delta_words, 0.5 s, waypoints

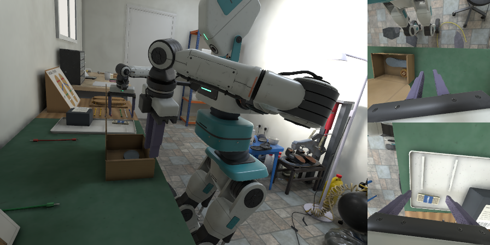R -329 336 1212, -5 98 20, -97 0 -23, 115. L -60 240 541, -8 97 23, 48 24 -84, 30. Base. Camera 422, 3 27 96, 99 -12 0

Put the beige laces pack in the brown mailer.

R left 15 down 6 away 42 cw 3 L right 0 B500500500
